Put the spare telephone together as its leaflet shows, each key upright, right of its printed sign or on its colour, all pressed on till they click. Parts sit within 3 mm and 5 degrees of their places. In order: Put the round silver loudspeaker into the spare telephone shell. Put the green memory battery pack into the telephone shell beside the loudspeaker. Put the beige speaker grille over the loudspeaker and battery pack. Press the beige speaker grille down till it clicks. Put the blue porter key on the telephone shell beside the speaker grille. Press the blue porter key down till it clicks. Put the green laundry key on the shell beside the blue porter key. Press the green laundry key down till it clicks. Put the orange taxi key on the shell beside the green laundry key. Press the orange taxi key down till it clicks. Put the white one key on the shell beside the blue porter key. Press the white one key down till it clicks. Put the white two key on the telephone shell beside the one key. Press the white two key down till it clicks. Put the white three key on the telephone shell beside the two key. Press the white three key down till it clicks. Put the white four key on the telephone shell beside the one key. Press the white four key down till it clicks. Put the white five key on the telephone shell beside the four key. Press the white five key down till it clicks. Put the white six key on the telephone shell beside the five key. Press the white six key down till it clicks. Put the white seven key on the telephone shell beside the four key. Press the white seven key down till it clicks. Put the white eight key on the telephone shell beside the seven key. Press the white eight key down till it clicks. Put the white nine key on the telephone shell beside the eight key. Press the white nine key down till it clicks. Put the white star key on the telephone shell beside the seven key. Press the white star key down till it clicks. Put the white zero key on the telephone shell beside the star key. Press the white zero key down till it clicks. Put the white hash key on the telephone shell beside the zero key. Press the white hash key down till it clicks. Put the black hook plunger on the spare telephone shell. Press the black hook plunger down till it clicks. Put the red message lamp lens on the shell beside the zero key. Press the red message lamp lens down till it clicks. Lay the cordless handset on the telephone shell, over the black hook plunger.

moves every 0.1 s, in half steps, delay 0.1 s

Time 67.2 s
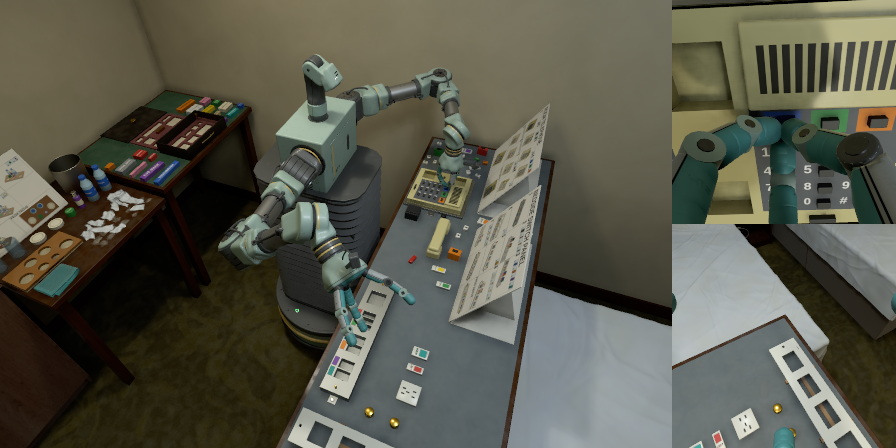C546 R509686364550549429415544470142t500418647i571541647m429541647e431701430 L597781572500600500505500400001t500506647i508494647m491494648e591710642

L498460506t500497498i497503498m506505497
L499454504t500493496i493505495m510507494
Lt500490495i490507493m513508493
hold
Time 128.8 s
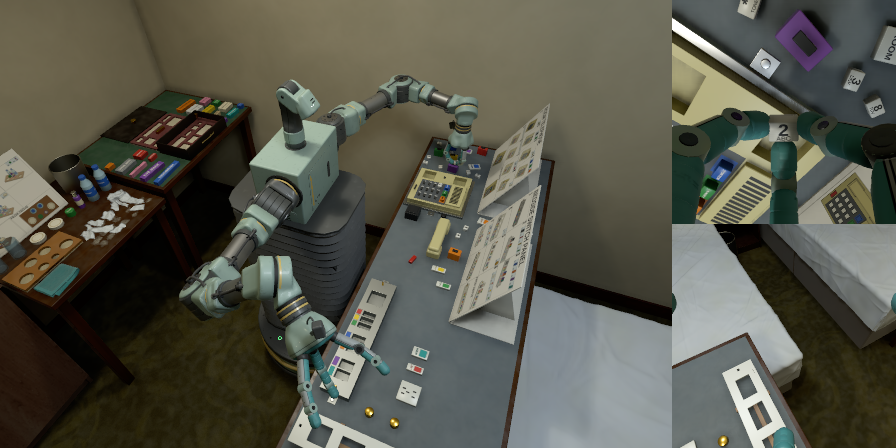C546 R493686329551549429415544470142t500418647i571541647m429541647e414701395 L608772595500600500579500561014t500518646i516491646m492495643e554714641

L462498461500586500500
L462498461499588502500
L462498461499588502500
L464498461500588500500
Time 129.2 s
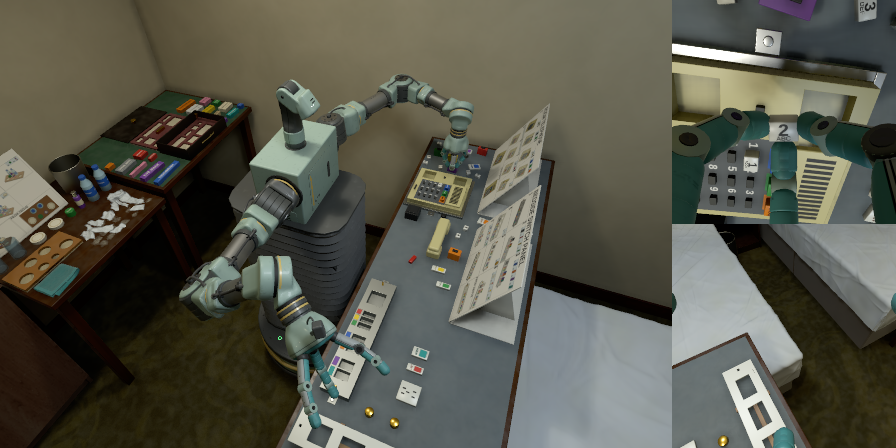C546 R493686329551549429415544470142t500418647i571541647m429541647e414701395 L602772588500600500599500510014t500518646i516491646m492495643e555713640

L464498461498588499500
L463500460498588499500
L463502460499588502500
L463502460499586502500
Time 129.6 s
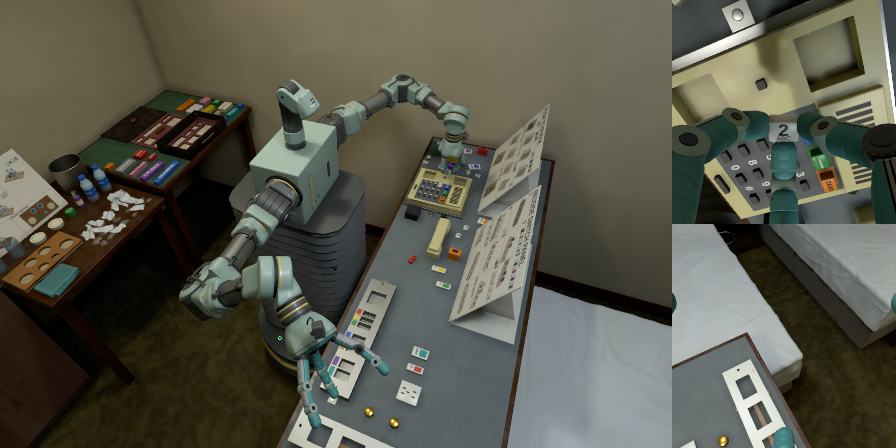C546 R493686329551549429415544470142t500418647i571541647m429541647e414701395 L596772581500600500592500461014t500518646i516491646m492495643e556712639

L464504461500586500500
L464506461500588500500e514490481
L465510464500588500500e514490481
L466516465500588500500
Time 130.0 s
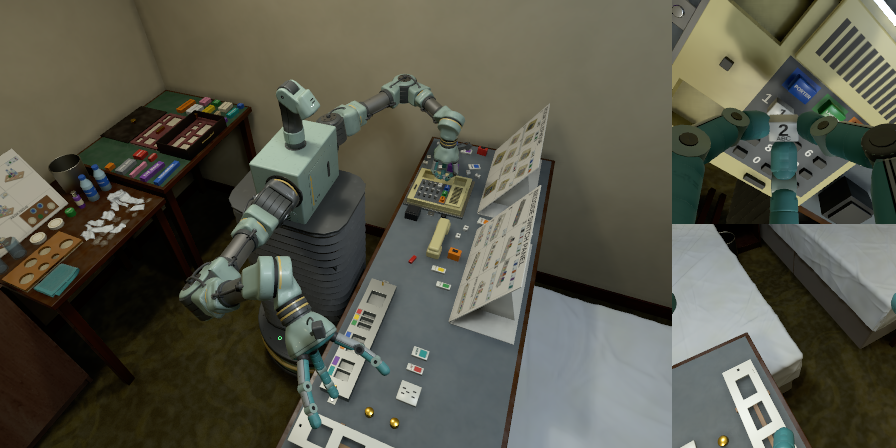C546 R493686329551549429415544470142t500418647i571541647m429541647e414701395 L590773574500600500562500422014t500518646i516491646m492495643e558711636

L470524470499586502500
L475530476499582502500
L485524486499560502500
hold
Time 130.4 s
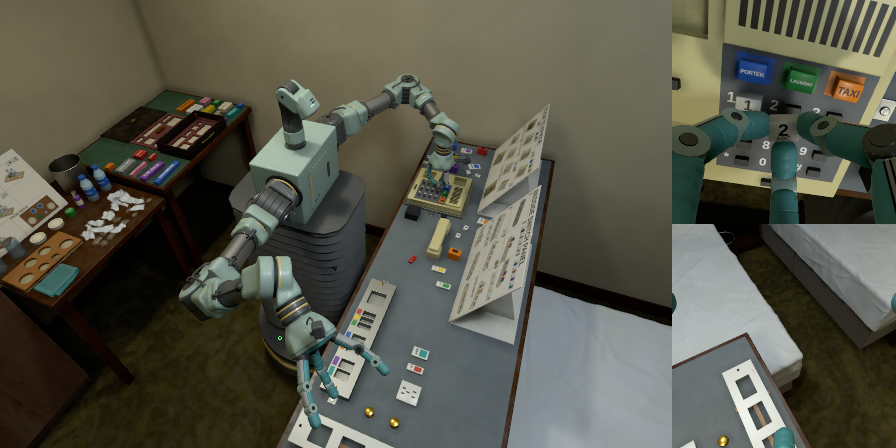C546 R493686329551549429415544470142t500418647i571541647m429541647e414701395 L586778569500600500519500402014t500518646i516491646m492495643e560711634

L497504500498512499500
hold
hold
hold
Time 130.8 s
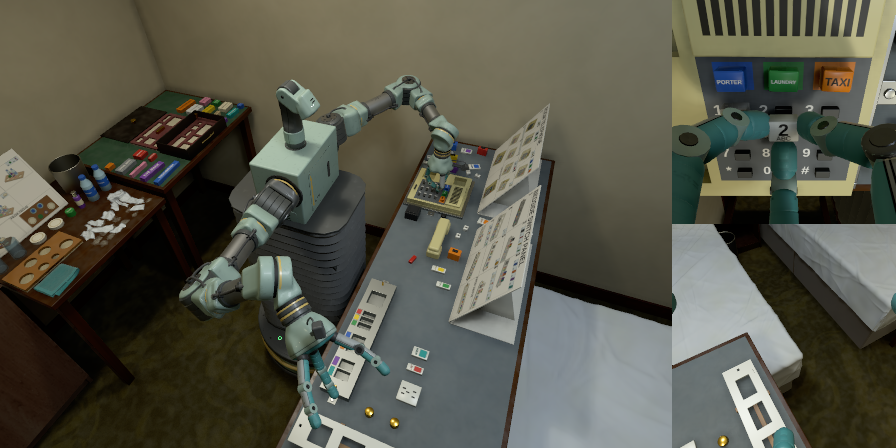C546 R493686329551549429415544470142t500418647i571541647m429541647e414701395 L585779568500600500509500400014t500518646i516491646m492495643e560711634

hold
hold
L500498503
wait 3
L499506502
L497516500
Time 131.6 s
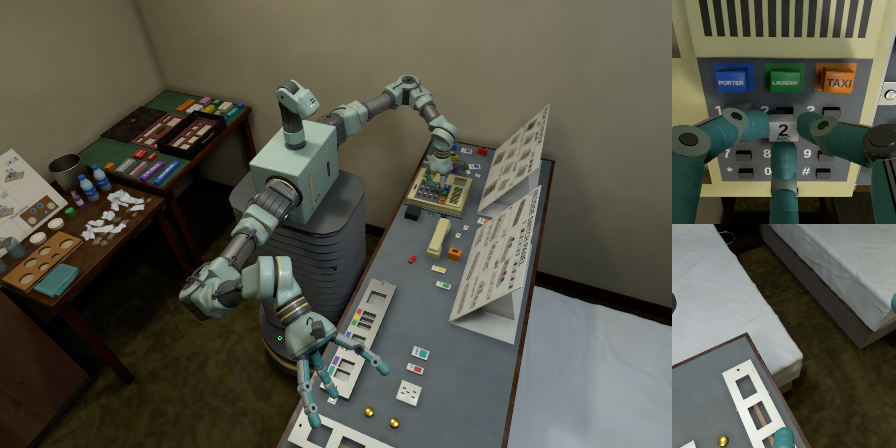C546 R493686329551549429415544470142t500418647i571541647m429541647e414701395 L585779569500600500510500400014t500518646i516491646m492495643e560712634

L497520500
L497518500
L499514502
L499510502
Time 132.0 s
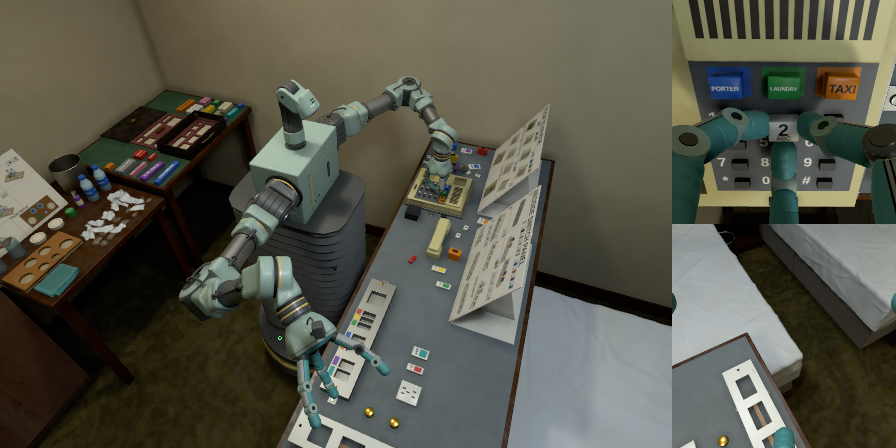C546 R493686329551549429415544470142t500418647i571541647m429541647e414701395 L585782568500600500510500400014t500518646i516491646m492495643e560713633

L499506502
hold
hold
Lt500495498i494507497m500501500
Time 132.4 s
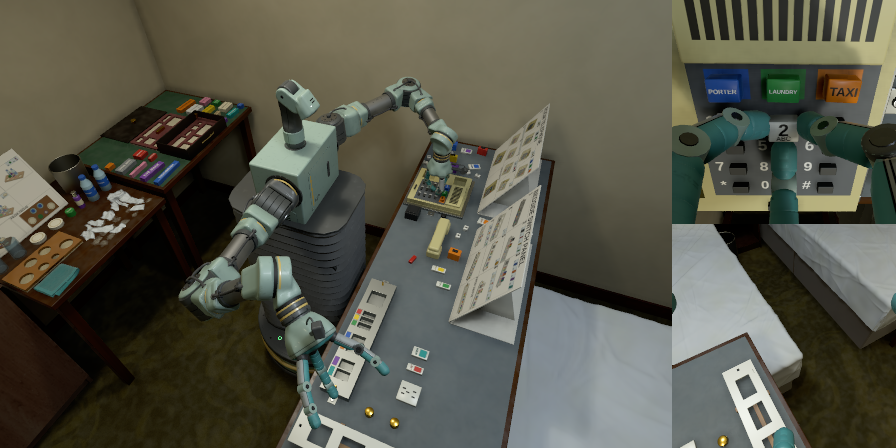C546 R493686329551549429415544470142t500418647i571541647m429541647e414701395 L585783568500600500510500400014t500518646i516491646m492495643e560713633

Lt500498499i498502499
Lt500501500i501500500m499500500
Lt500502500i502499500m498499500
L499500504t500503500i504498500m497498500
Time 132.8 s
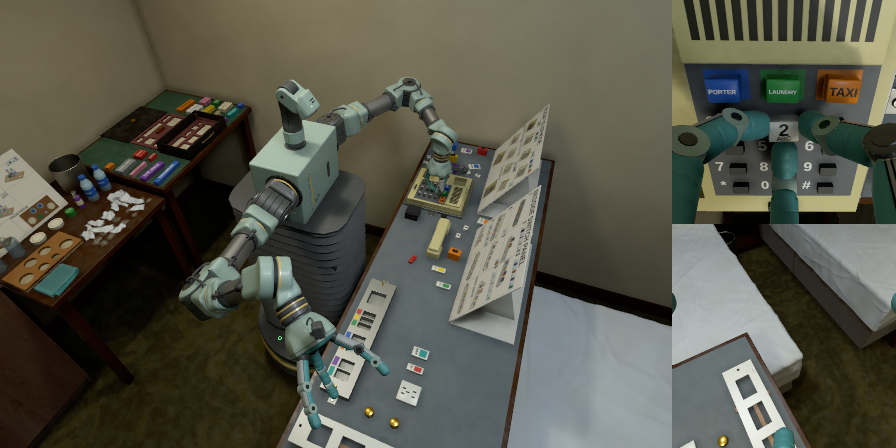C546 R493686329551549429415544470142t500418647i571541647m429541647e414701395 L585783568500600500510500400016t500520646i516491646m491495643e560713633

Lm497498500
hold
L500500503500500500500i504497501
L500496503i505497502
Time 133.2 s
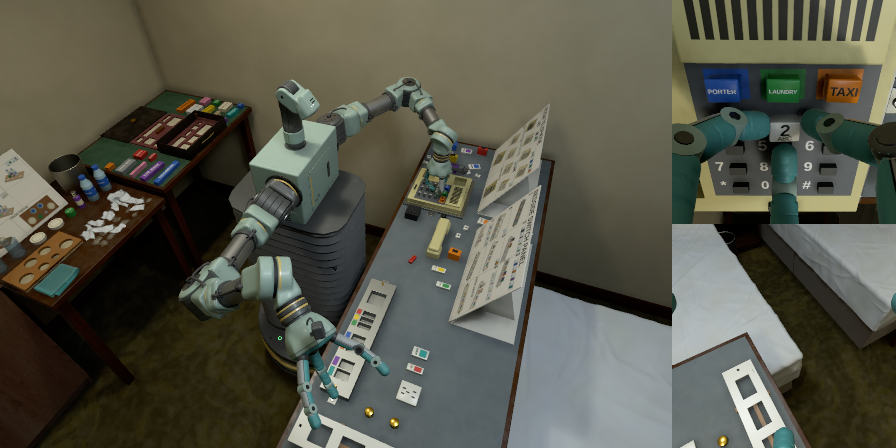C546 R493686329551549429415544470142t500418647i571541647m429541647e414701395 L585783568500600500509500400019t500522646i516491645m489494643e560713633

L500484503
L500472503i506496502
L499472502i505496502
Li502498501m498498501
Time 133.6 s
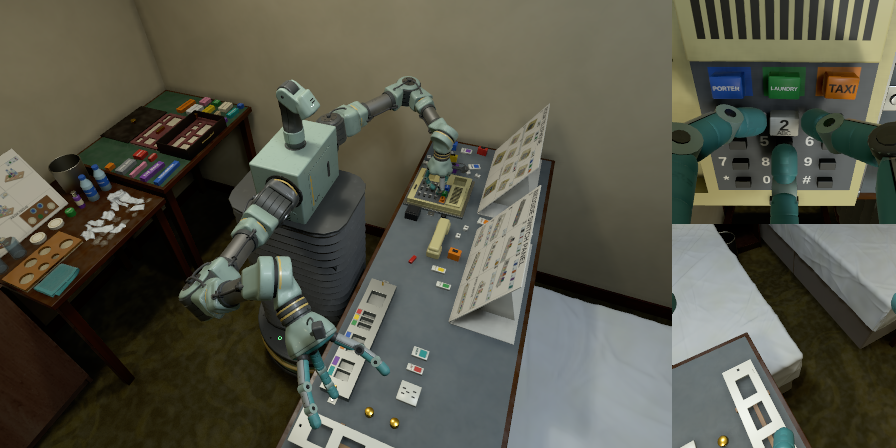C546 R494686329551549429415544470142t500418647i571541647m429541647e414701395 L585781568500600500509500400023t500522646i520488647m488494643e560713633

Li499501500m495497502
Li498502499m494496502
L499498502m495497502
hold
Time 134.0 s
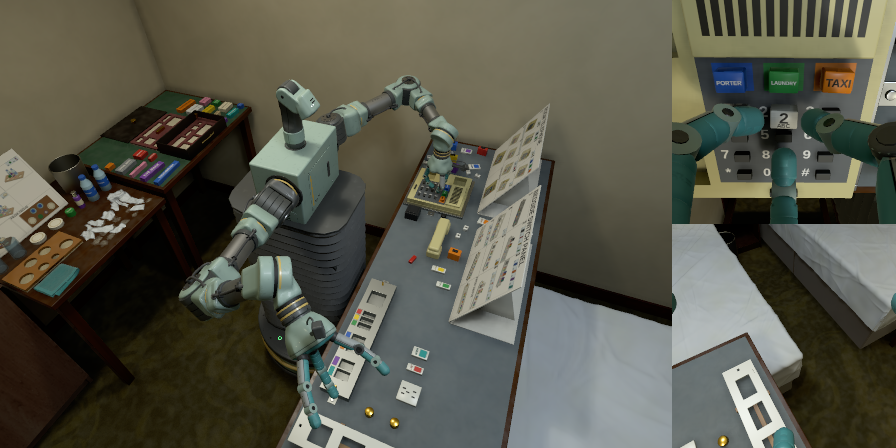C546 R493686329551549429415544470142t500418647i571541647m429541647e414701395 L585779568500600500509500400026t500522646i520488647m484491645e560712634

Lt500495500i496502500m502501501
L502498501
L504498501i496502500
L506498499t500495500i496503500m504502500
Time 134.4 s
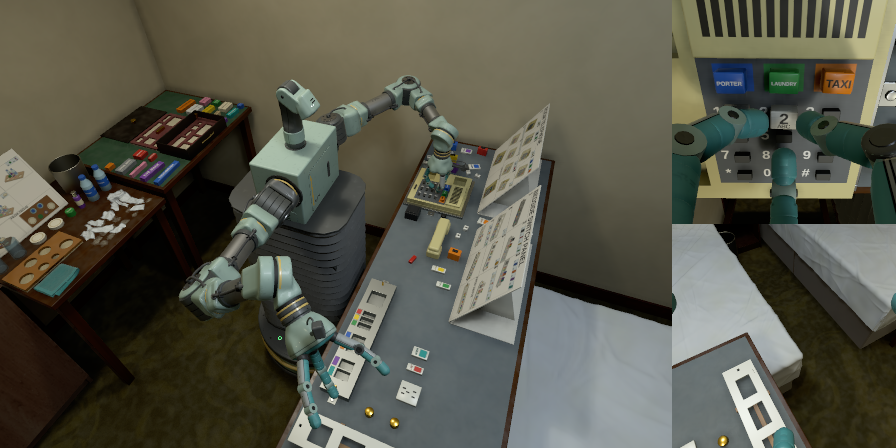C546 R493686329551549429415544470142t500418647i571541647m429541647e414701395 L586779568500600500510500400020t500517646i517490647m484491646e560712633

L506498499i496503500m504502500
L504498498t500495500i496503500m504502500
L504500498t500495500i495502500m504502500
L503506500t500495500i495502500m504502500
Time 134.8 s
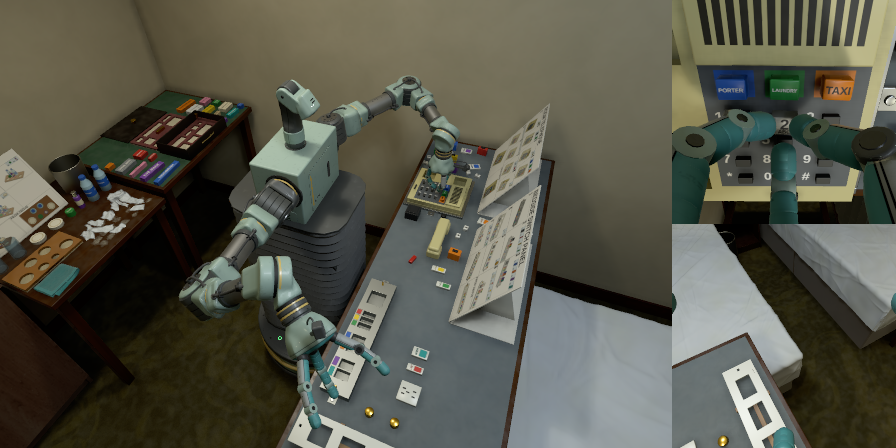C546 R493686329551549429415544470142t500418647i571541647m429541647e414701395 L587779568500600500509500400011t500512646i513493647m488493646e560712633

L502512501t500495500i495502500m504503500
L500520503t500495500i495503500m504503500
L498522503t500496500i495503500m504503500
L498522503i495503500m504503500
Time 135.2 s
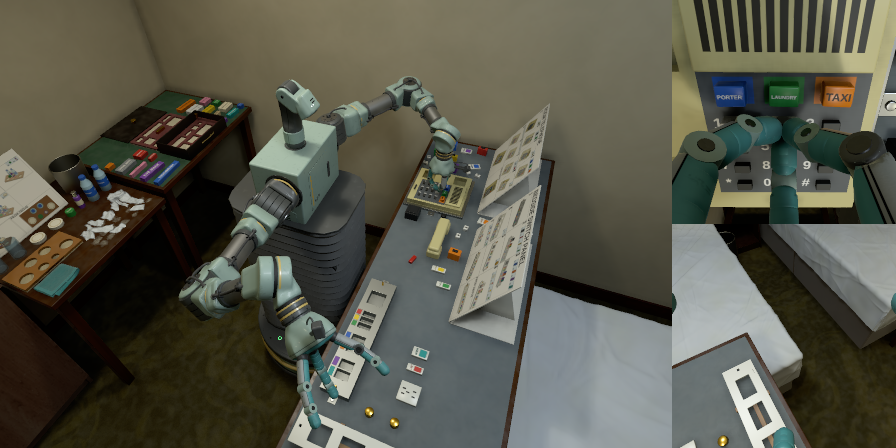C546 R493686329551549429415544470142t500418647i571541647m429541647e414701395 L587780568501600500509500400001t500507647i508495647m492495647e561712632

L498504503t500497498i496503498m503502498
L498474503t500493496i492506495m508505495
L498458503t500490495i488508493m511506493
L498456503
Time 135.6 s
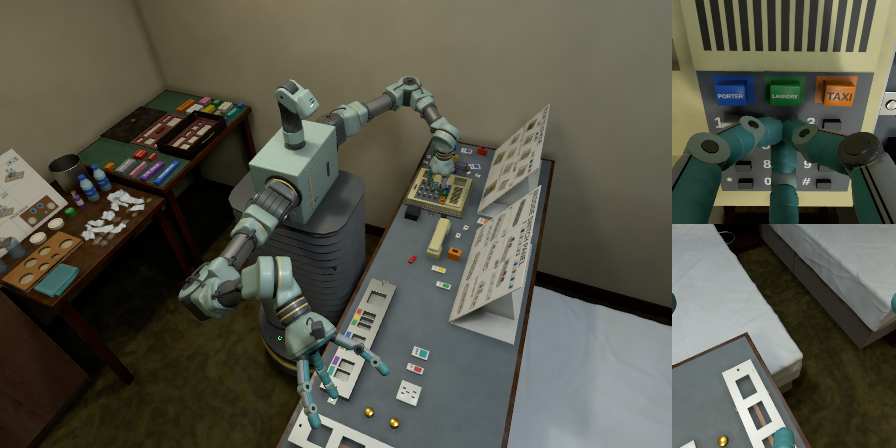C546 R494686329551549429415544470142t500418647i571541647m429541647e414701395 L587778568500600500509500400000t500506647i506496647m493496646e560711632

L495472504
Li490507493
hold
hold
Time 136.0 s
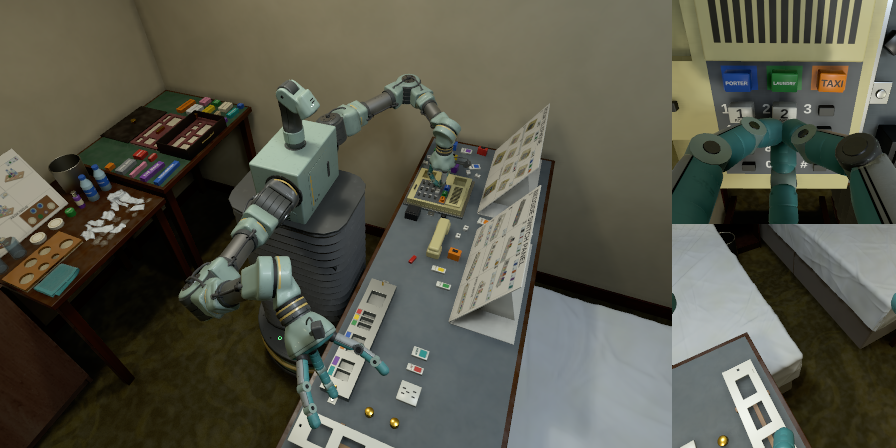C546 R493686329551549429415544470142t500418647i571541647m429541647e414701395 L587775568500600500509500400000t500505647i506496647m493496646e560710633

L527490528499496502500t500494497i493505496m507505496
L553482555498494503500t500496498i495504497m505503498
L583480585496490505500i496503497m504503498
L600486600496488505500t500496498
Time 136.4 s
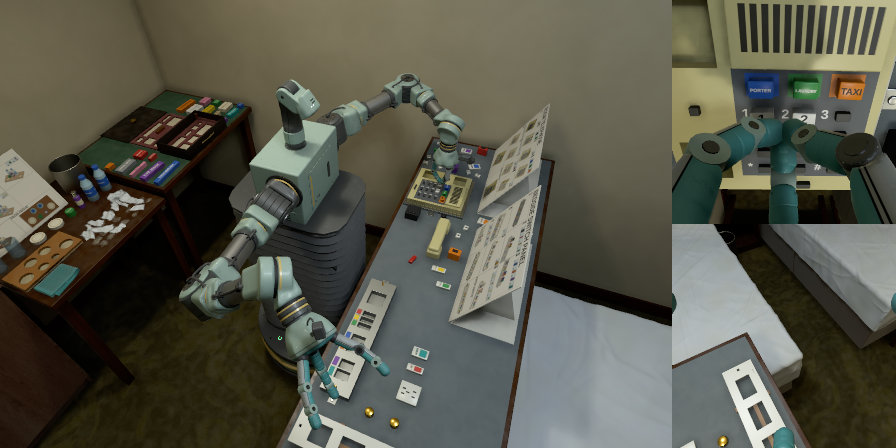C546 R493686329551549429415544470142t500418647i571541647m429541647e414701395 L592773572499600499512499401000t500506647i506495647m493495647e559710634

L608494609496486505500t500496498
L611498611495486504500
L610502610495486504500
L605510607498488503500m504503497
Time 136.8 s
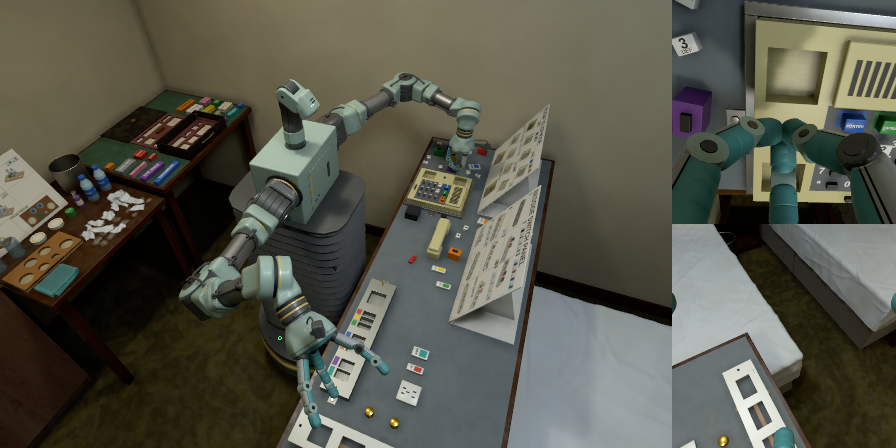C546 R494686329551549429415544470142t500418647i571541647m429541647e414701395 L612773592495600496520497402000t500506647i507495647m493495647e558710636

L590526590498488503500
L569538572499490502500t500497498
L542532544m504502498
hold
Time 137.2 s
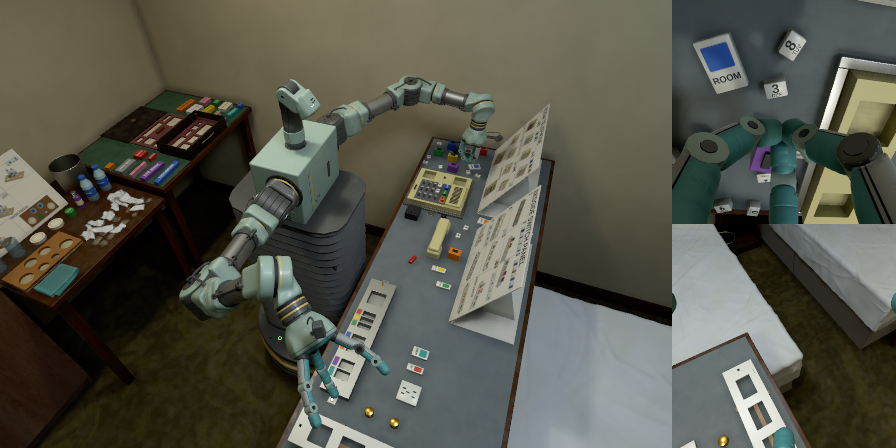C546 R494686329551549429415544470142t500418647i571541647m429541647e414701395 L625778605493600494526496404000t500506647i507495647m493495647e562712631

hold
Li496503498
L499498502500500500500
hold
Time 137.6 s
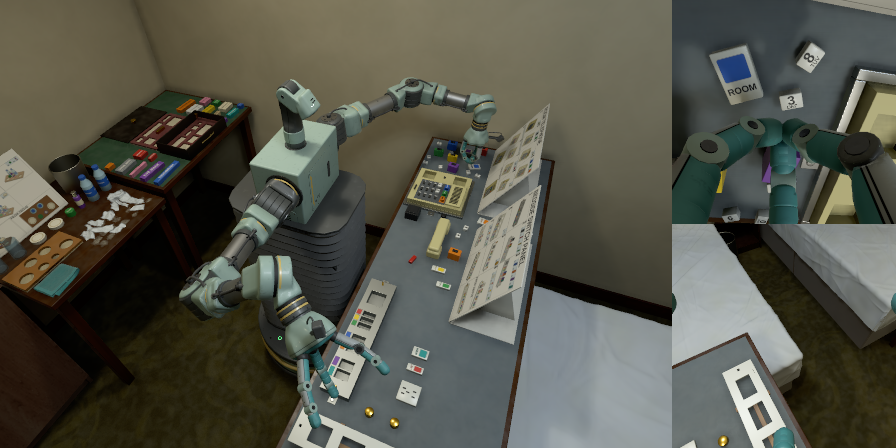C546 R493686329551549429415544470142t500418647i571541647m429541647e414701395 L626778606494600494526496404000t500506647i507495647m493495647e562712630

hold
hold
L497522498
L496546495
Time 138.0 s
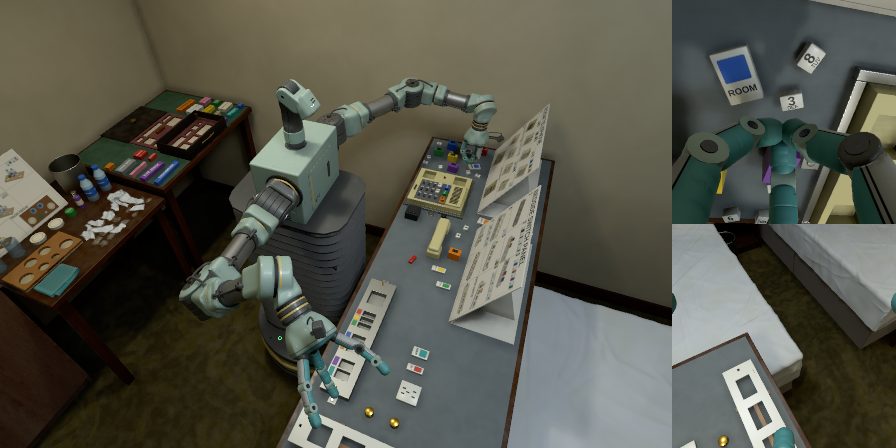C546 R494686329551549429415544470142t500418647i571541647m429541647e414701395 L626779605494600494526496404000t500506647i507495647m493495647e562713630

L495554496
L498546499
L499530502
L498516499
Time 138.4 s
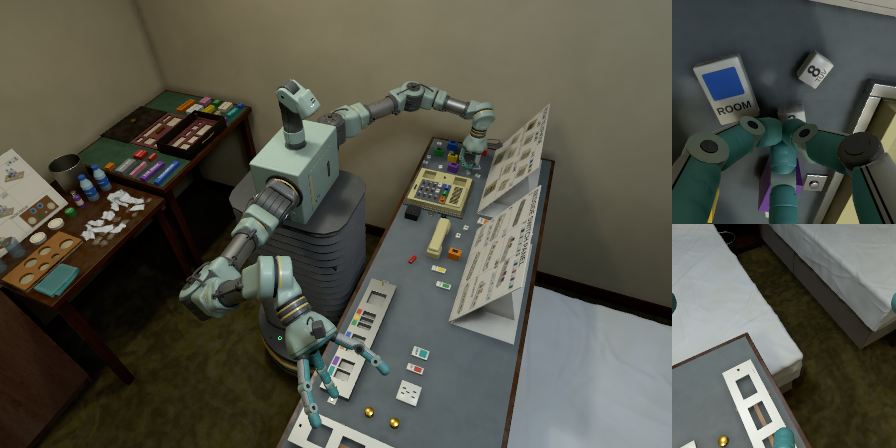C546 R494686329551549429415544470142t500418647i571541647m429541647e414701395 L626787605493600494526496404000t500506647i507495647m493495647e563716629

L496508492
L496502482
L496502475t500494497i492505495m508505495
L498500473t500492496i490507494m510507494e511496486
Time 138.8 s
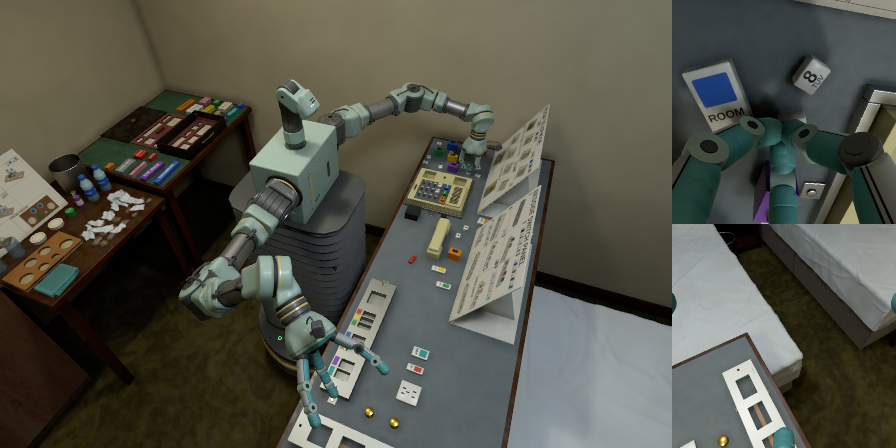C546 R493686329551549429415544470142t500418647i571541647m429541647e414701395 L625788603494600494526496404000t500506646i507495647m493495647e563717629

L500498480e507494488
L498492489e504494491
L498482496t500493497m509506496e502490494
L497472500t500495498i494505497m506504497
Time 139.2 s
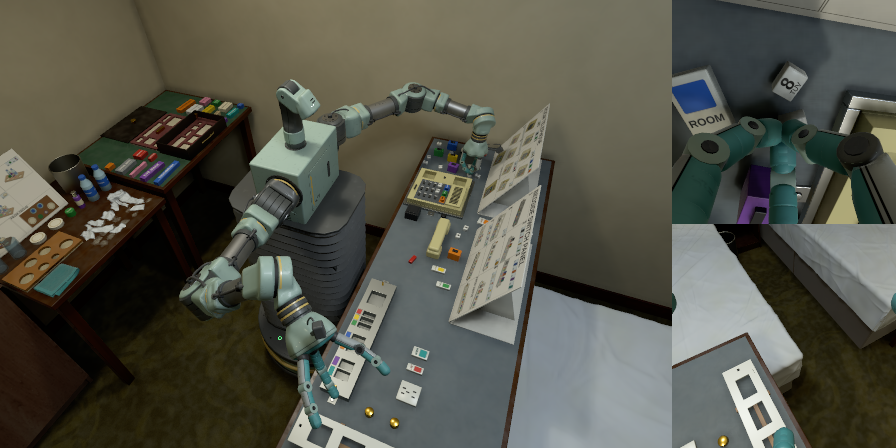C546 R494686329551549429415544470142t500418647i571541647m429541647e414701395 L625788600494600494526496404000t500506647i506495647m494496647e564716628

L497474500t500494497i493505496m507505496
Lt500493496i492506495m508505495
L499492502t500492496i491506494m509506494
L499496502t500491496i490507494m510506494
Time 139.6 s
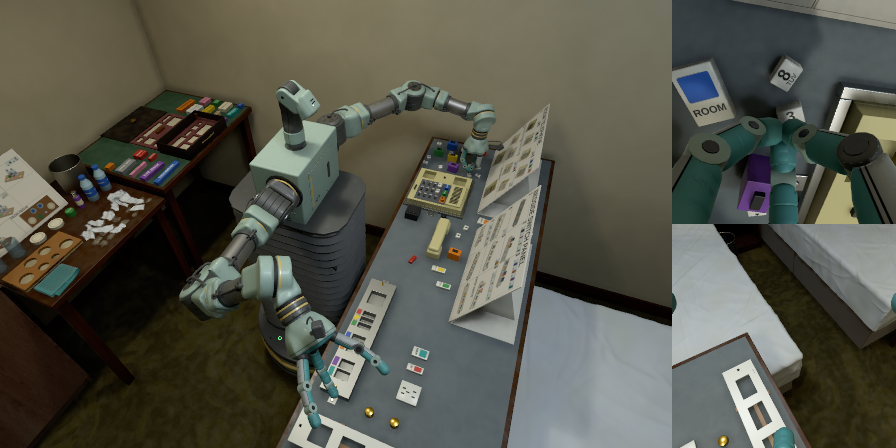C546 R493686329551549429415544470142t500418647i571541647m429541647e414701395 L625785600494600494526496404000t500506647i506496647m494496647e564714628

hold
Lt500494497i493505496m507504496
Lt500496498i495503497m504503498
L497496500501496498500t500497498i496503497m504502498
L491494496508482493500t500502498i500500498m499500498
L483492492512468487500t500512499i508496499m491495499
L483492492511470488500t500517500i514493500m486492500
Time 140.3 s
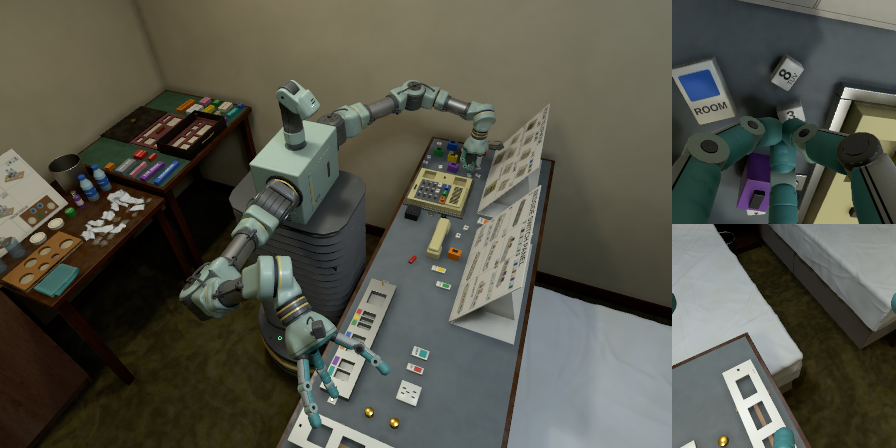C546 R494686329551549429415544470142t500418647i571541647m429541647e414701395 L625784600495600495529497404000t500507647i507495647m493495647e563714628

Lt500515501i513493501
hold
Lm497499500
hold
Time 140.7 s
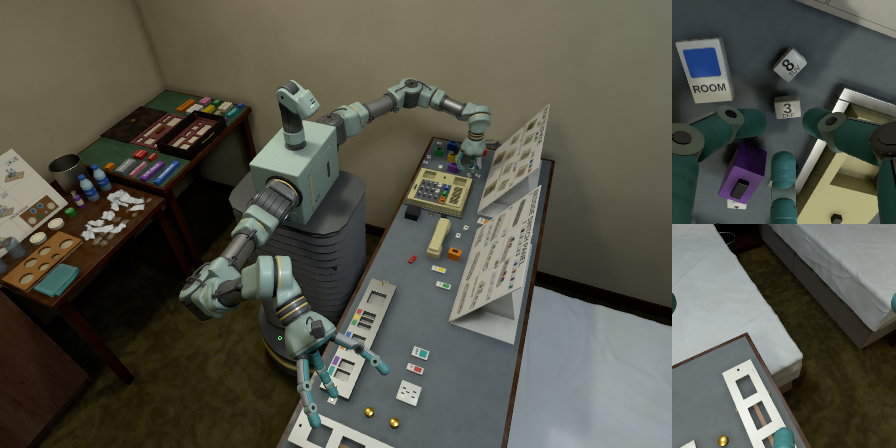C546 R493686329551549429415544470142t500418647i571541647m429541647e414701395 L623784599500600500541500409031t500524647i520488647m480488647e561713631

hold
L497514498500488500500
L496530495500476500500
L496540495500476500500
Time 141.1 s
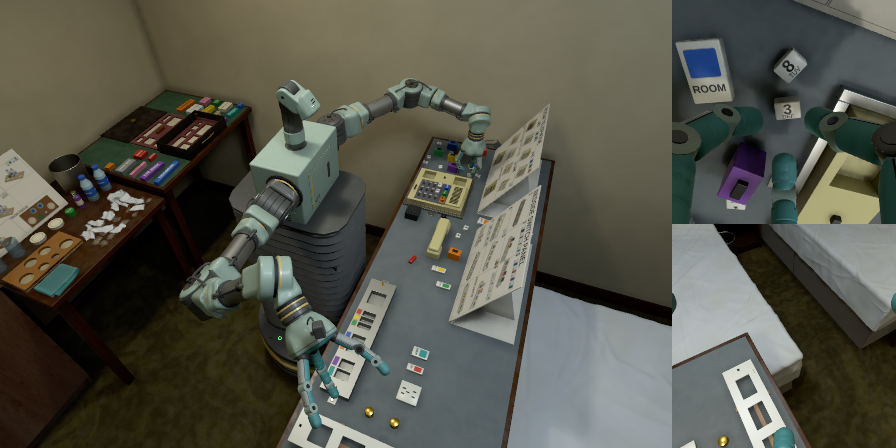C546 R493686329551549429415544470142t500418647i571541647m429541647e414701395 L623785599500600500544500410032t500524647i521488647m479488646e562714631

L497534498
L498524499
L499514502
L499506502
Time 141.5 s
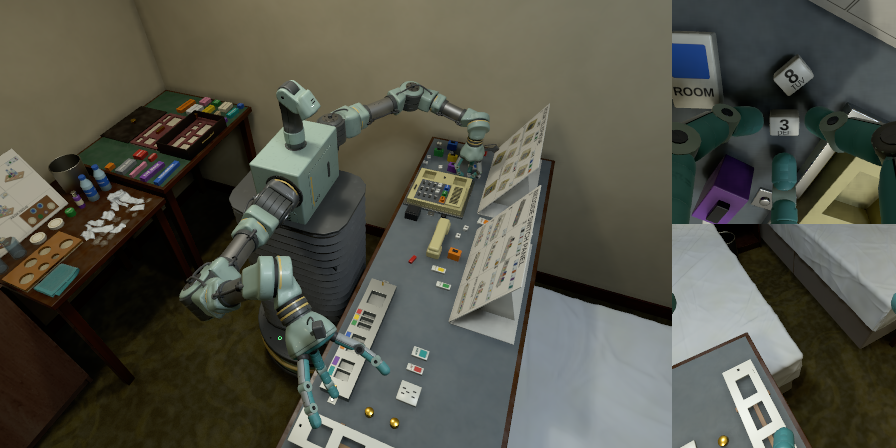C546 R494686329551549429415544470142t500418647i571541647m429541647e414701395 L623790598500600500552500414032t500524647i521488647m479488646e562717630

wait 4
L497500500i500501500
hold
hold
Lt500495500i496503500m503502500
Lt500487500i489506500m510506500
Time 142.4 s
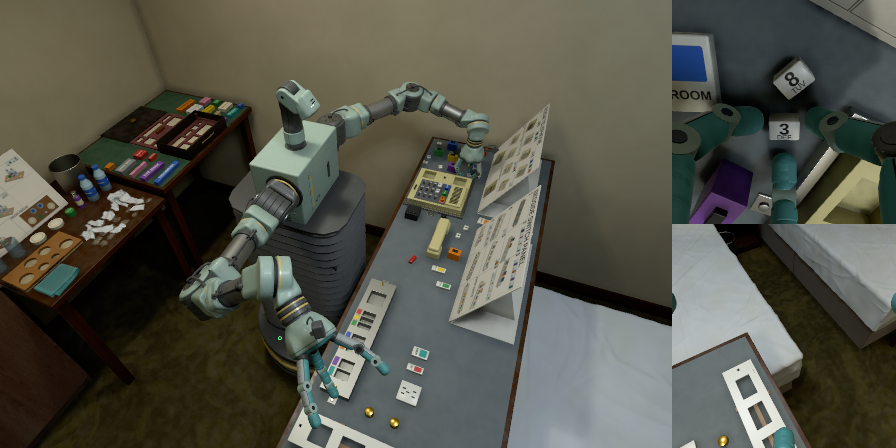C546 R493686329551549429415544470142t500418647i571541647m429541647e414701395 L623791598500600500552500414032t500524647i521488647m479488646e562717630

Lm510506500
L497500500t500498499i497502499m502501499
Lt500498497i494504496m502501497
Lt500494495i490507493m505502495
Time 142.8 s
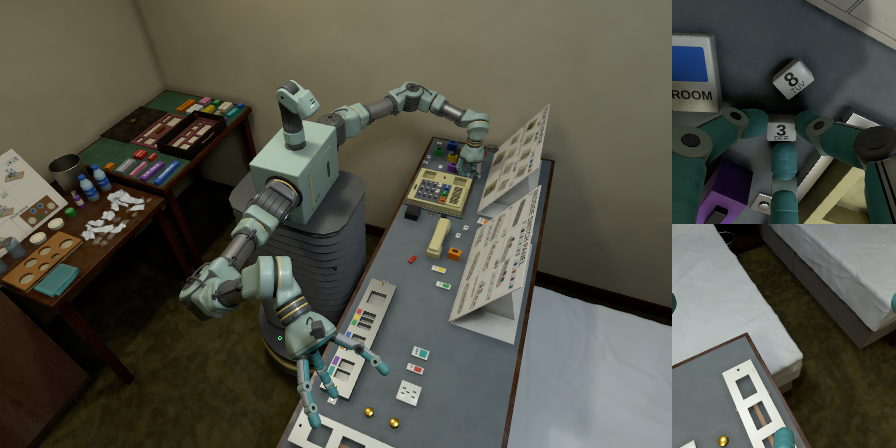C546 R493686329551549429415544470142t500418647i571541647m429541647e414701395 L623791598501600500552500414018t500517648i517489648m488493647e562717630

hold
Lt500492497m505503498
Li494509496
hold
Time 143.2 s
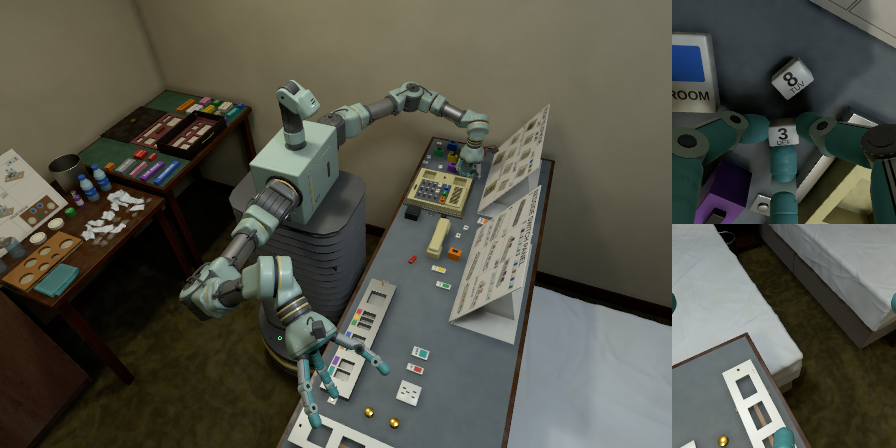C546 R494686329551549429415544470142t500418647i571541647m429541647e414701395 L623791598500600500552500414014t500517646i514489646m491494643e562717630

hold
L499486502
L499470502
L497438500500502500500i494510496
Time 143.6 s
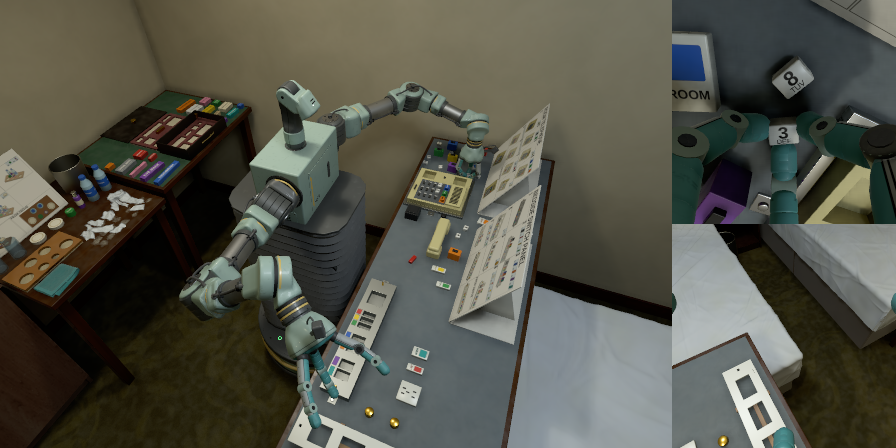C546 R493686329551549429415544470142t500418647i571541647m429541647e414701395 L623791598500600500552500414014t500517646i514490646m491495643e562717631

L492410494500504500500
L464404468500512500500
L432418441500522500500
L403446417502530501500
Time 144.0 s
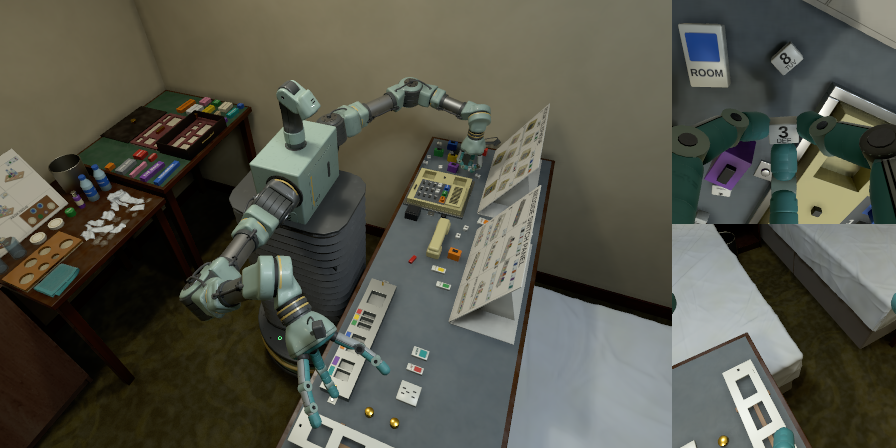C546 R494686329551549429415544470142t500418647i571541647m429541647e414701395 L622779597500600500550500413014t500517647i515490646m492495643e561712632

L388470403502532501500
L381486395502532501500
L381496395500532500500i494510496m501501499
L381504395499534502500
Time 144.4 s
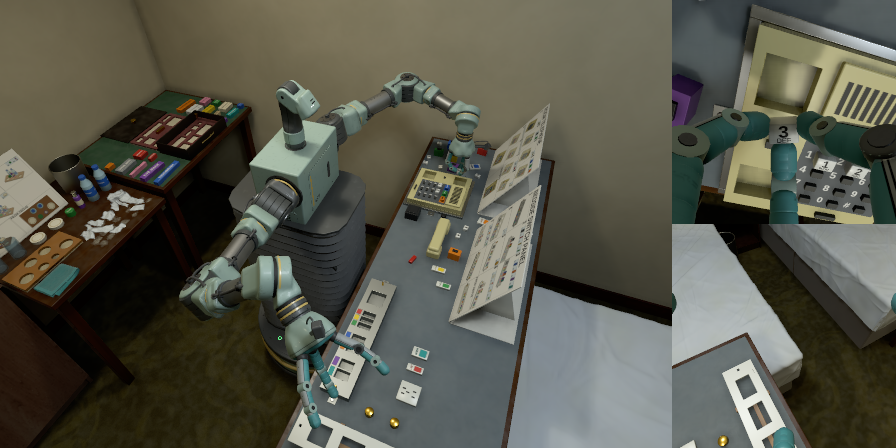C546 R493686329551549429415544470142t500418647i571541647m429541647e414701395 L603772579501600501532501405014t500517647i515490646m492495643e559709634

L385514401499532502500
L403528417499528502500
L425540436499524502500
L453536462499516502500
